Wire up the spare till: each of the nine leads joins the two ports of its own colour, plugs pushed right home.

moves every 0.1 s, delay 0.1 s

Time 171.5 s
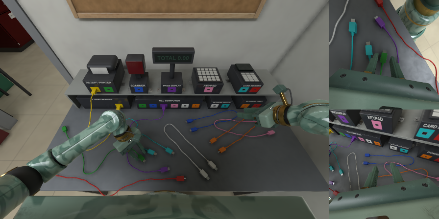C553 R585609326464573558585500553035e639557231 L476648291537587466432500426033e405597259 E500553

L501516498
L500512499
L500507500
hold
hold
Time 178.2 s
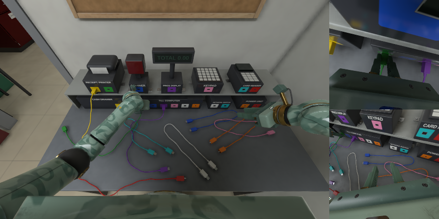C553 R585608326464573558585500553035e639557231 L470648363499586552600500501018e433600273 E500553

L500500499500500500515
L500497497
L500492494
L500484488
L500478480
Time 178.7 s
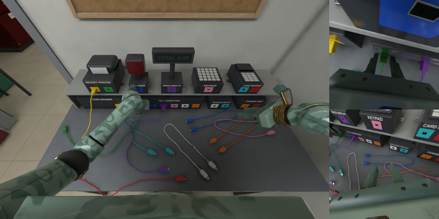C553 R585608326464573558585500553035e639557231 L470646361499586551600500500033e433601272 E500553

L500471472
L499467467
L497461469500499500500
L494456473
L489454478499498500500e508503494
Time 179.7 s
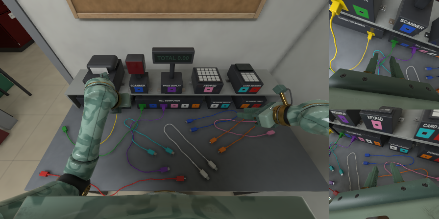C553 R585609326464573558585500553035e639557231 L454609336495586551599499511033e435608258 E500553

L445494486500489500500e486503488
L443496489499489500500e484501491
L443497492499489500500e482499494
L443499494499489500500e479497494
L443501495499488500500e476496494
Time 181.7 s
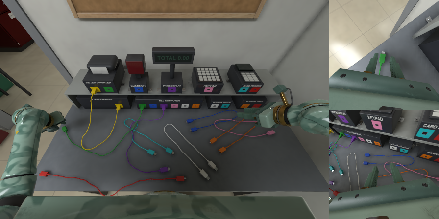C553 R585608326464573558585500553035e639557231 L366644330468588537576500565033e404602242 E500553

L501501500
hold
hold
L500502500500499500500
L500506500
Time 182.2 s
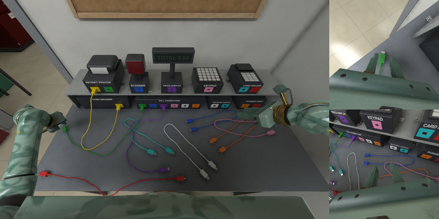C553 R585608326464573558585500553035e639557231 L366644330468587537576500565033e404602242 E500553

L499512500501500500500
L499516499
L499518499
L500516500
L500511500
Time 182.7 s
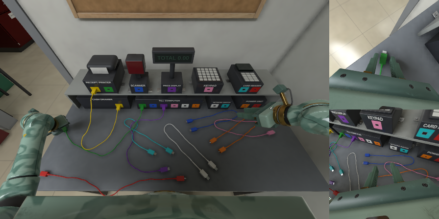C553 R585608326464573558585500553035e639557231 L365652330468587537576500565033e405603242 E500553

L500507500
L500503499
hold
hold
L500500500501499500467
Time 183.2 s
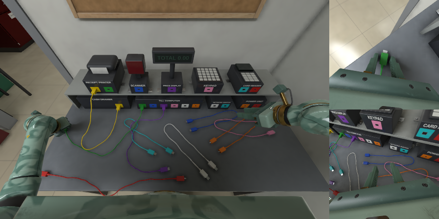C553 R585608326464573558585500553035e639557231 L365655330468587538576500565033e405603242 E500553

hold
L500500500500500500500
hold
hold
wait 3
L500493499
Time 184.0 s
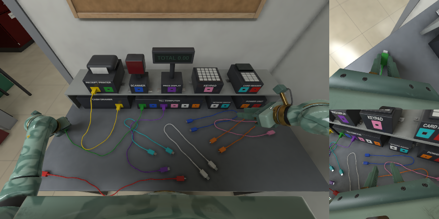C553 R585608326464573558585500553035e639557231 L365655330468587538576500565018e406603242 E500553

L501485499
L504473496500502500500e495498494
L509464493500503500500e495498490
L517460487500505500500
L525461482500507500500
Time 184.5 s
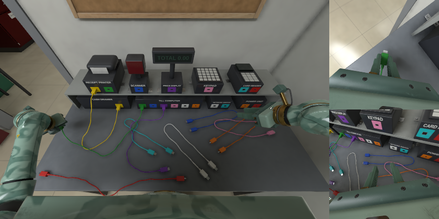C553 R585609326464573558585500553035e639557231 L368642328469587539578499563018e404603239 E500553

L533465480500510501500
L539471480500513501500
L546478483500514500500
L551484488500516499500
L555488495500517500500
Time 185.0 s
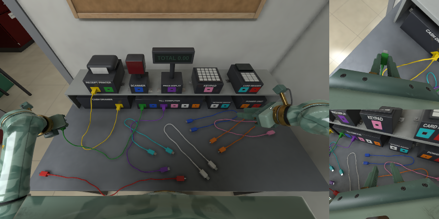C553 R585609326464573558585500553035e639557231 L388627319477586545589500545018e406604228 E500553

L556489501501517500500
L554487508501516500500
L552484514500516500500
L548481521500515500500
L544482527501514499500
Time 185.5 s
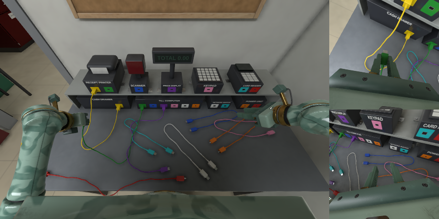C553 R585609326464573558585500553035e639557231 L416619322491586551598501517018e410606231 E500553

L536485533501511499500
L527489536501509500500
L517494537500506500500
L510498535
L504500527501501499500
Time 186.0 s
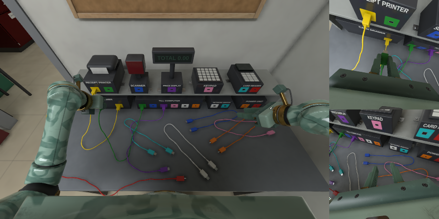C553 R585609326464573558585500553035e639557231 L431614341500586551600500501018e415605252 E500553

L501501517
L499500507
hold
hold
L500500500
L500500501
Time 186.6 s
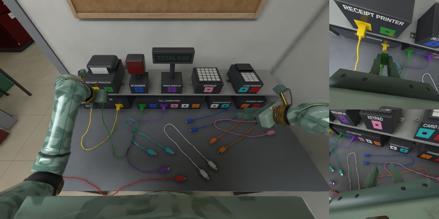C553 R585609326464573558585500553035e639557231 L432614347500585552600499500018e416603258 E500553

L499500504
L499500508501500501500
L498500515502500501500
L497500520502500500500
L497500522502500500500
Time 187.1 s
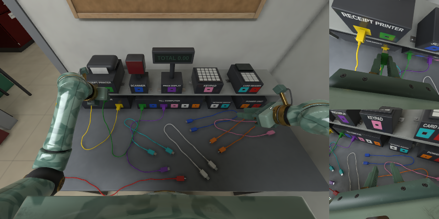C553 R585609326464573558585500553035e639557231 L431615352500584554600500500018e416602261 E500553

L498500520502500500500
L499499516
L500499512
L500500510501500500500
L500500510
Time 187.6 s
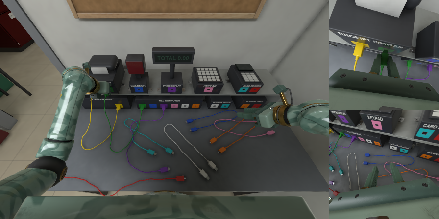C553 R585609326464573558585500553035e639557231 L431615361500583555600500500018e417599267 E500553

L499501510501499500500
L499501512
L499501512502500500500
L499501510
hold
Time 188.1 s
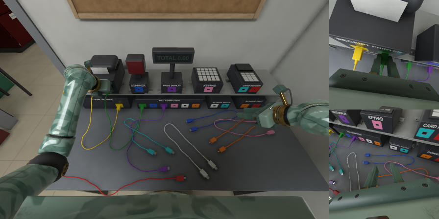C553 R585608326464573558585500553035e639557232 L431615364500584555600500500018e418598271 E500553

hold
hold
L499501508
L499501505502499500500
L500500503
L500500500501499500510
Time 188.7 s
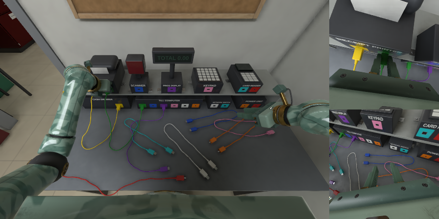C553 R585608326464573558585500553035e639557232 L431615364500584555600500500018e418598270 E500553

hold
L500499500501500500514
L500495497
L499490493
L500483485
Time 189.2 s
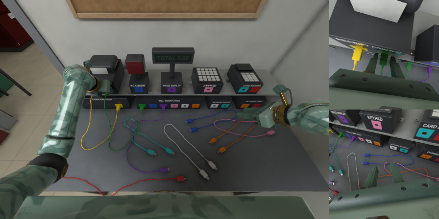C553 R585609326464573558585500553035e639557231 L431614363499583555600500500034e418598269 E500553

L501478477500501500500
L505480466499504500500
L510486456499508500500e498511479
L517498451498516500500e495512471
L525509452497523501500e491509468
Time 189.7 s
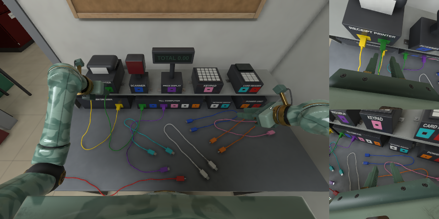C553 R585609326464573558585500553035e639557231 L433605348503583555600500495034e416601262 E500553

L531516456496529501500e490506471
L534521462495533501500e492504477
L536523470495535502500e496502486
L536523476496536503500e499501494
L536523479497536503500e502501500
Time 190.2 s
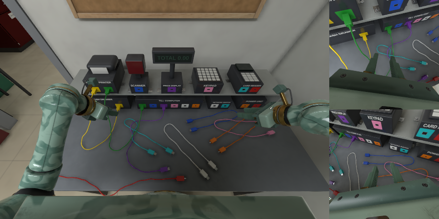C553 R585609326464573558585500553035e639557231 L449613327527587541584501445034e413605249 E500553

L535523480497535503500e504501505
L535522480497535503500e507501507
L533521478498535503500e509501508
L532520475499535504500e510502507
L532521473499535504500e512502507
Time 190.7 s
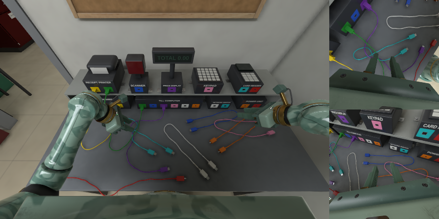C553 R585609326464573558585500553035e639557231 L467625316540591514533500406034e416606251 E500553

L531522473500534504500e515503506
L530524472500534504500e517504503
L526526476501529504500e519505500
L520526481501522503500e518506496
L512522488500514502500e513505494
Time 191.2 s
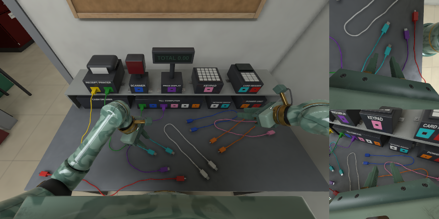C553 R585609326464573558585500553035e639557231 L483638302534593490472500404034e424608253 E500553

L505515494500507501500
L501507498
hold
hold
hold
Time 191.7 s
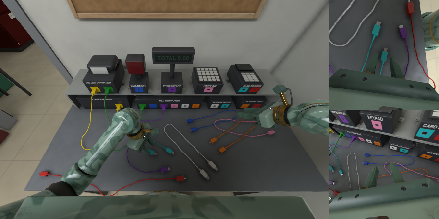C553 R585609326464573558585500553035e639557231 L487645299531594486459500409034e428609251 E500553

L500503500
L500507499
L500512498
L500517498
L500518498
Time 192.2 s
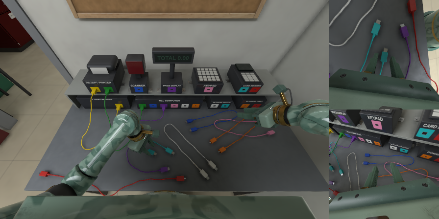C553 R585609326464573558585500553035e639557231 L487649298531594486459499409034e428610250 E500553

L500516499
L500512500
L500507500
L500503500
hold
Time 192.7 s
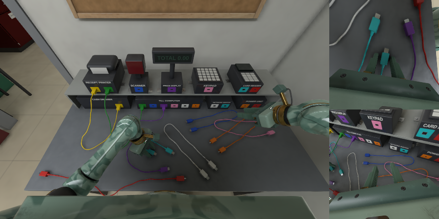C553 R585609326464573558585500553035e639557231 L487655298531594486459500409034e430610247 E500553

L500501499500500499466
hold
hold
hold
hold
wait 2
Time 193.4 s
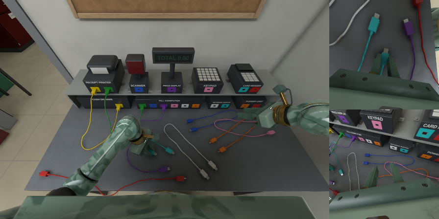C553 R585609326464573558585500553035e639557231 L487655298531594485459499409018e429610247 E500553

hold
L500496500501501501500e502501499
L499490499502504502500e501500501
L495484496503511504500
L491482492504518507500
L487486490506524509500
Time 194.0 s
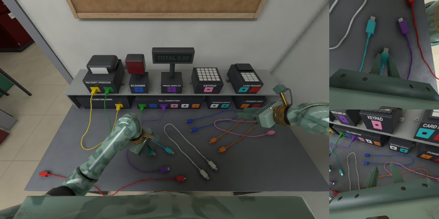C553 R585609326464573558585500553035e639557231 L485650297526596486449501414018e429610248 E500553

L484490489507529509500e488496508
L481493488507532508500e486496502
L479495487507532507500e483496498
L475497485505533504500e477495493
L471499484502533501500
